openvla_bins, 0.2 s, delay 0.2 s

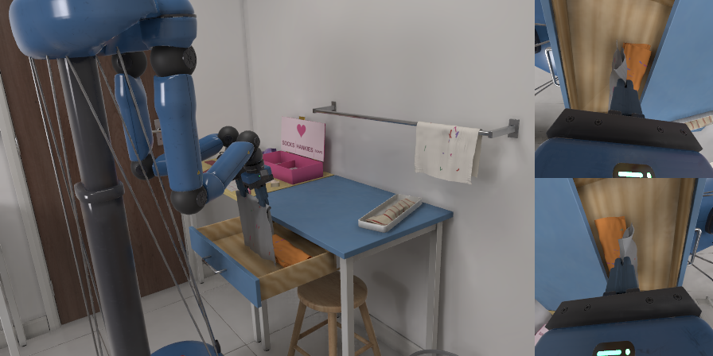R -12 83 1499, 23 90 37, -82 38 -43, 2. L -85 55 1614, 23 90 37, 82 -39 42, 2. Base. Camera 1431, -7 -96 -29

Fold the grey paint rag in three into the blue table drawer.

118 138 124 126 127 132 10 117 139 124 125 127 132 12 128 128 128
